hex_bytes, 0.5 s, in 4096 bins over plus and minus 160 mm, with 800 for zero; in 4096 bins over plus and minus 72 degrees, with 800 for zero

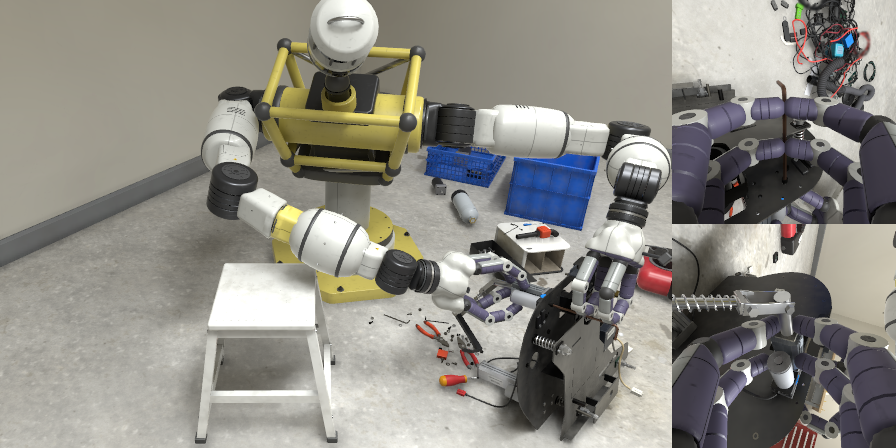R 474 874 1226, 94 29 20, 23 -93 30, 12, tips 30 -15 234, 29 22 234, -29 28 234, -29 -32 234. L 616 836 1055, -28 84 -47, -65 -52 -56, 0, tips 30 11 210, 29 -11 211, -29 -10 210, -29 12 211. Camera 1221, 1 49 87, 100 -2 0

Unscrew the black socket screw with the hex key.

802803807800800800FF88008008008008008008008008008008008008037CE7E8B5980B7F8FFB7FE7E67F38008197E88008287EE8007DB7EE
